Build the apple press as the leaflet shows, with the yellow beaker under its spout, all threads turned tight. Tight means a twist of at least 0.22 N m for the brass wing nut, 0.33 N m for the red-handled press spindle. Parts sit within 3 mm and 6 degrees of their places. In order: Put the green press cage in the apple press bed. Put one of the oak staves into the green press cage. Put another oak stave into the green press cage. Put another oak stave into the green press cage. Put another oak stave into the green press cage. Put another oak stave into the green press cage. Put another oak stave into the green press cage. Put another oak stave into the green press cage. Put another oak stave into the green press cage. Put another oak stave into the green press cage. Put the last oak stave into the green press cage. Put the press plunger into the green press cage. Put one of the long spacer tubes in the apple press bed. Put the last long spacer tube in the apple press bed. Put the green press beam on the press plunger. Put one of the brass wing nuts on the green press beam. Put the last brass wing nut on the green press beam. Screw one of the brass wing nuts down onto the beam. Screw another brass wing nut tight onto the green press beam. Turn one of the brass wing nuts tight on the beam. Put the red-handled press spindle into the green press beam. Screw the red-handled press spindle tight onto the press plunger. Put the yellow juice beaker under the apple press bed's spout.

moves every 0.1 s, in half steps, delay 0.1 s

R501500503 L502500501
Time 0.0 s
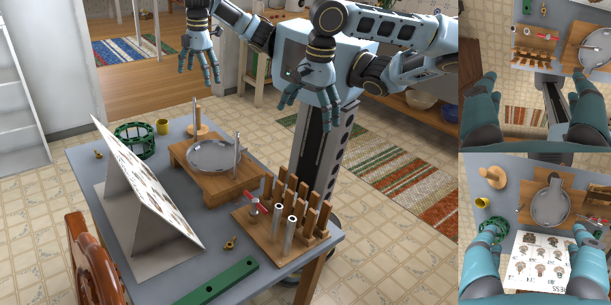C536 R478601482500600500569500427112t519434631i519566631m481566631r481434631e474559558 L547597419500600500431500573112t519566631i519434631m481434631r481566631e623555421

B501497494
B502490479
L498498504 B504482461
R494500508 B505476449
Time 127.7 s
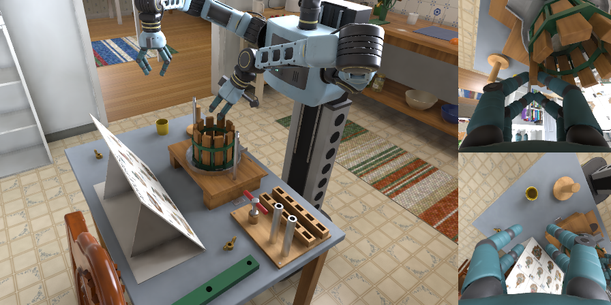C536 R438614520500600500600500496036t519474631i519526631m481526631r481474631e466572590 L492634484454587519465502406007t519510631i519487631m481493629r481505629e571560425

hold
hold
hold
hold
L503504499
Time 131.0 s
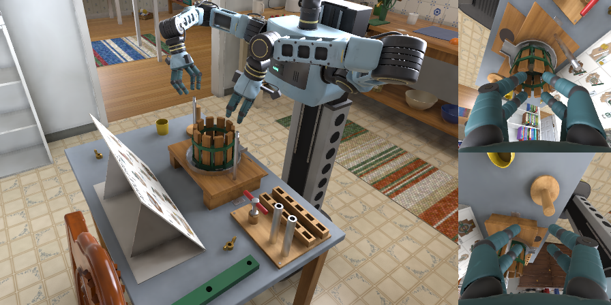C536 R467639534531592475564499577042t519471631i519529631m481529631r481471631e475590620 L509621458474596510465500406022t519519631i519481631m481481631r481518631e592563418

R535526516491470486500 L586468369484500462500
R516512508497486494500 L577472387485500468500
L562478408487500473500
L544486437491500482500
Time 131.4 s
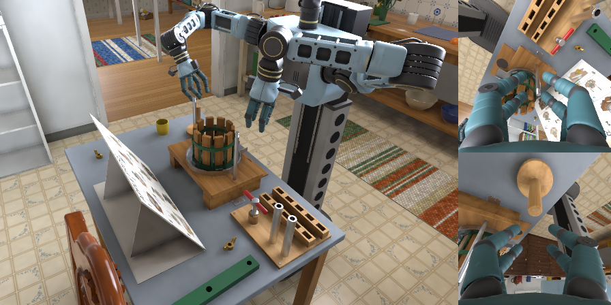C536 R474645538545586477545500589042t519471631i519529631m481529631r481471631e477592622 L523616438492600504465500407022t519519631i519481631m481481631r481518631e601566417

L526492464495500488500
R502498501
L505498494497500496500
hold
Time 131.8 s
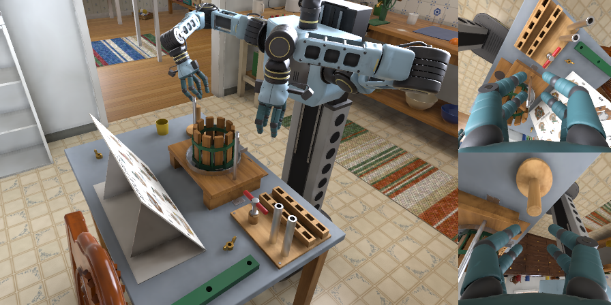C536 R474645538545586478544500590042t519471631i519529631m481529631r481471631e477592621 L528614430499600501464500407022t519519631i519481631m481481631r481518631e604568417

hold
hold
R503520499
R504540497
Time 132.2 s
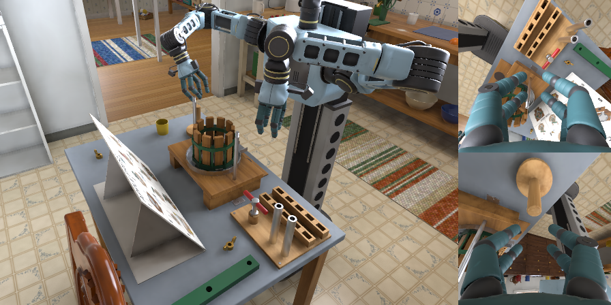C536 R474645538545586478544500590042t519471631i519529631m481529631r481471631e477592621 L528614430500600500464500407022t519519631i519481631m481481631r481518631e603567417

R504558497
R504560500
R504554500
R502542501 L504500502
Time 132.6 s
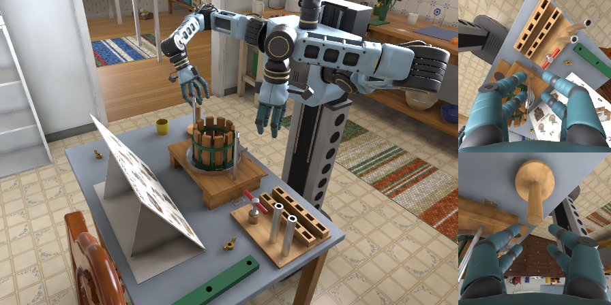C536 R474652537546586478544500590042t519471631i519529631m481529631r481471631e476594621 L528614430500600500464500407022t519519631i519481631m481481631r481518631e603567417

R502526501
hold
hold
hold
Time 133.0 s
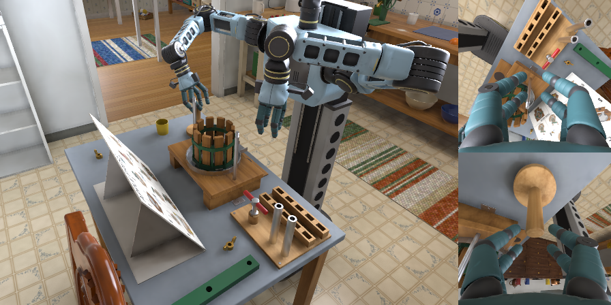C536 R475657537546586478544500590042t519471631i519529631m481529631r481471631e475595620 L528614430500600500465500407022t519519631i519481631m481481631r481518631e603567417

hold
Rt500506500i500494500m500494500r500506500
Rt500513500i500488500m500488500r500512500
Ri500488500m500488500r500512500
Rt500507498i500489498m500490498r500511498
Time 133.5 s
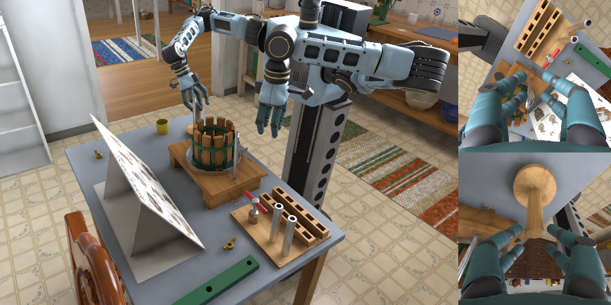C536 R475657537545586478544500590032t519476631i519525631m481525631r481475631e476595620 L528614430500600500465500407022t519519631i519481631m481481631r481518631e603567417

Rt500514494i500478491m500478491r500522491
Rt500519491i500470485m500474486r500527486
R502496501t500517493i500473488m500480490r500520490
R502476501t500518493m500488494r500512494
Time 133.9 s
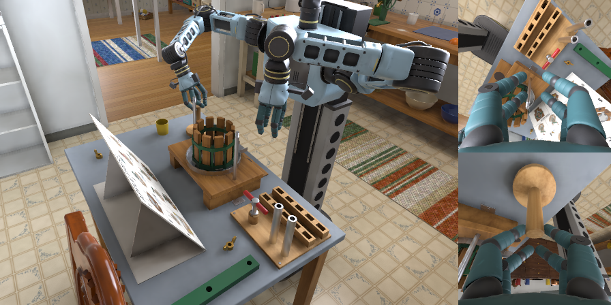C536 R475657537545586478544500590021t519482630i519519631m481506626r481494626e476595620 L528614430500600500465500407022t519519631i519481631m481481631r481518631e603567417

R502452501t500516494i500474489m500490496r500510496
R502424501i500475489m500491496r500509496
R502410501t500515495i500476490m500491496
R502416501i500477490m500492496r500508496
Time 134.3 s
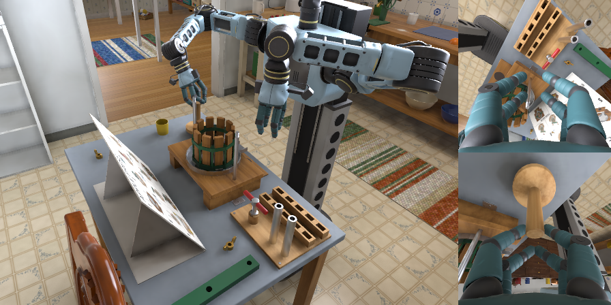C536 R474652537545586477544500590021t519482630i519519631m481506626r481494627e476594621 L528614430500600500465500407022t519519631i519481631m481481631r481518631e603567417

R503432499t500514496i500478491m500493497r500507497
R503456499t500513495m500494497r500506497
Rt500513496i500480492m500495498r500505498
R502490501t500512496i500481493m500496498r500504498
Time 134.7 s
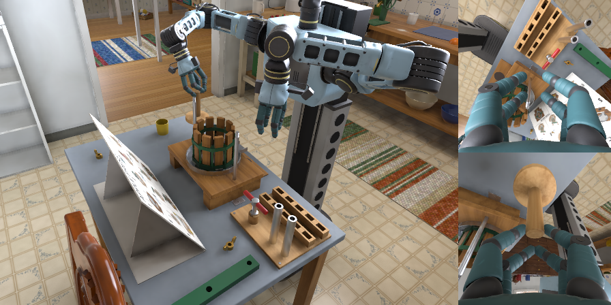C536 R474641537545586477544500590021t519482631i519519631m481506627r481494627e477592621 L528614430500600500465500407022t519519631i519481631m481481631r481518631e603567417

Rt500511497i500482494m500497499r500503499
Ri500483494r500502499
Rt500510497m500498499
Rt500509497i500484495m500499500r500501500
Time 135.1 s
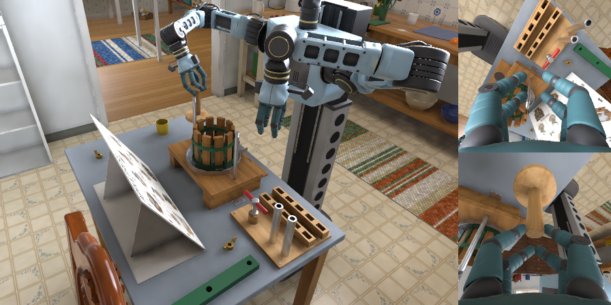C536 R474640537545586478544500590022t519482631i519520631m481507627r481494627e477592621 L528614430500600500464500407022t519519631i519481631m481481631r481518631e603567417

Rt500508497i500486495m500500501r500500499
Rm500501500r500499500
R504500500t499507497i500487495m500501500
Rt499507498i500487496r500499501
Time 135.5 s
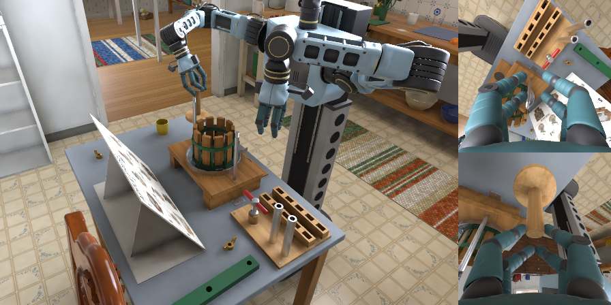C536 R474640537545586478544500590022t519482631i519520631m481507628r481493627e477592621 L528614430500600500465500407022t519519631i519481631m481481631r481518631e603567417

Rt500508498i500485495m500499500r500501500
Rt500511497i500483494m500496499r500504499
Rt500511496i500482493m500495498r500505498
Ri500483494m500497499r500503499
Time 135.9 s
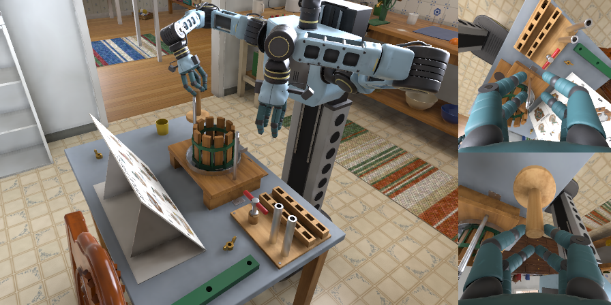C536 R475640537545586478544500590022t519481631i519519631m481507628r481493627e477592621 L528614430500600500465500407022t519519631i519481631m481481631r481518631e603567417

Rt500509497i500485495m500499499r500501499
Rt500508498i500486495m500501500r500499500 B504501500
B514505500
R498500499502500501500 B528510500
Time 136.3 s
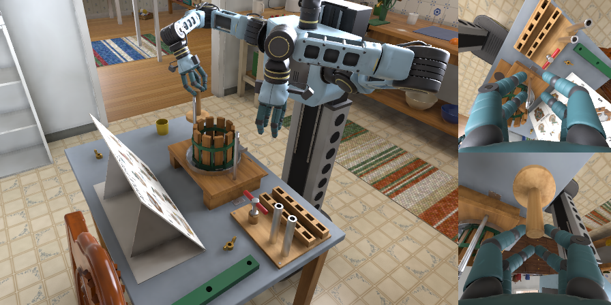C536 R475640537545586477544500590022t519482631i519520631m481507627r481493627e476592621 L528614430500600500465500407022t519519631i519481631m481481631r481518631e603567417

R497500494 B540514501
B546515501
B544515501
Rt500508497i500487495 B536512500
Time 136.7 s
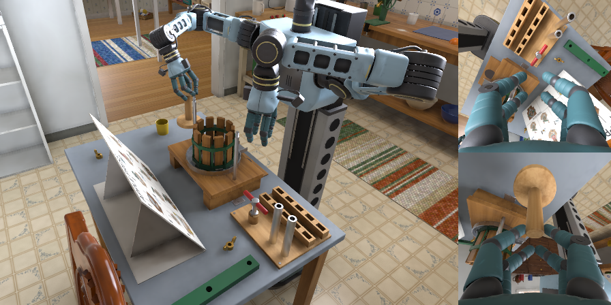C536 R465640524545587478544500590022t519481631i519520631m481508628r481492627e466592608 L519615417500600500465500406022t519519631i519481631m481481631r481518631e594567404

B523508500
R509496509 B509503500
Rm500499500
Rt500509497i500484494m500498499r500502499
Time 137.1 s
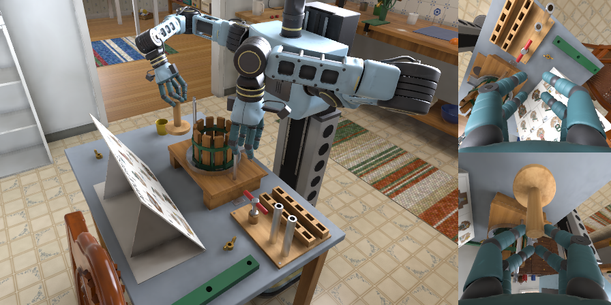C536 R458640515545587479544499590022t519481631i519520631m481508628r481492627e460592600 L512615408500600500465500406022t519519631i519481631m481481631r481518631e588568395

Rt500510497m500497499r500503499
hold
hold
Rt500509497
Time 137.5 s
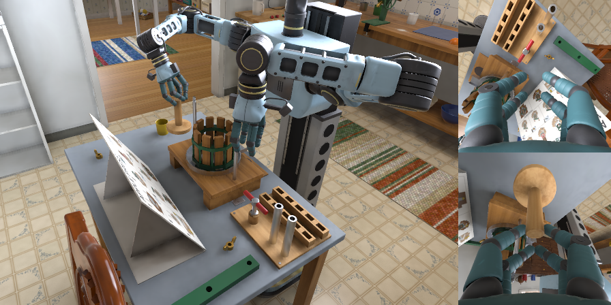C536 R458640516545587478544500590022t519482631i519520631m481507627r481493627e460592599 L512614409500600500465500406022t519519631i519481631m481481631r481518631e587567396

hold
hold
Ri500485495m500499500r500501500
hold
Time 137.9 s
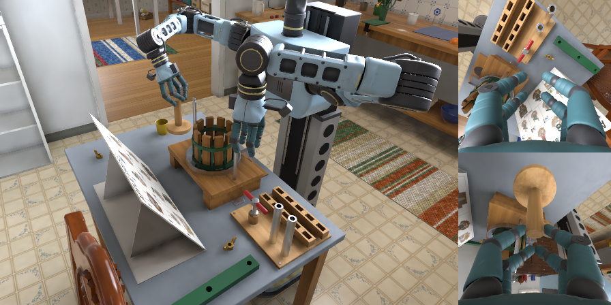C536 R458640516545587478544500590022t519482631i519520631m481507627r481493627e460592600 L512614409500600500465500406022t519519631i519481631m481481631r481518631e587567396

hold
hold
R497478476500494500500t500508497i500486495m500499499r500500499
R492458446500486500500m500500499
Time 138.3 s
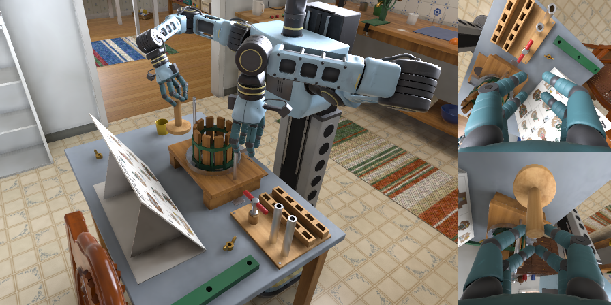C536 R458640515545587478544500590022t519482631i519520631m481507628r481493628e460592599 L512615409500600500465500406022t519519631i519481631m481481631r481518631e587567396

R486432414500476500500t500508498
R485414391500470500500t500509497i500485494m500499499r500502499
R493398379499466502500t500511496i500482493m500496498r500504498
R506388377497462501500i500481493m500495498r500505498
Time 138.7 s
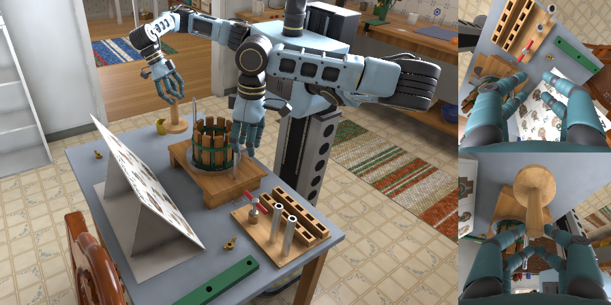C536 R456632505547586483535499594022t519481631i519520631m481507627r481493627e452588588 L512614409500600500465500406022t519519631i519481631m481481631r481518631e587567396

R522382381497460501500t500512496e471440349
R536380388498458499500m500495498r500505498e487438349
R557386395500456500500e502440354
R578400403500454500500e514446361
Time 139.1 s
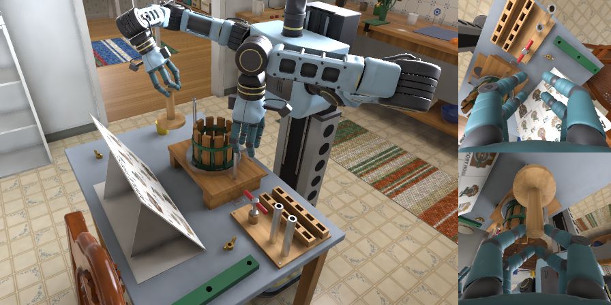C536 R458615487550587493515499599021t519482631i519519631m481506627r481494627e447579565 L512614409500600500465500406022t519519631i519481631m481481631r481518631e587567396

R608430419498452499500
R632460434498450499500t500511497m500496499r500504499
R648482455498452499500
R647496473498458499500
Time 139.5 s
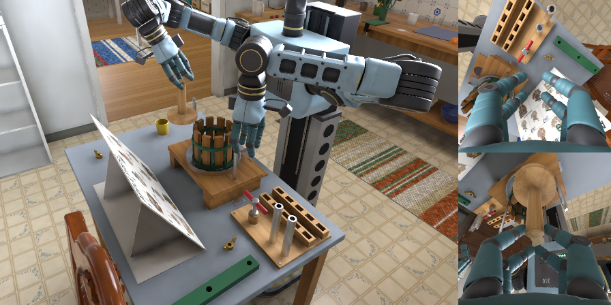C536 R472602473550586506489499599021t519482631i519519631m481506627r481494627e449572545 L512615408500600500465500406022t519519631i519481631m481481631r481518631e587567396

R619510488498468499500t500510497i500483494m500497499r500503499
R583520496498478499500t500509497i499484494m500499499r500501499
R546520502t500508497i499486495m500500499r500499500
Ri499487495m500501500
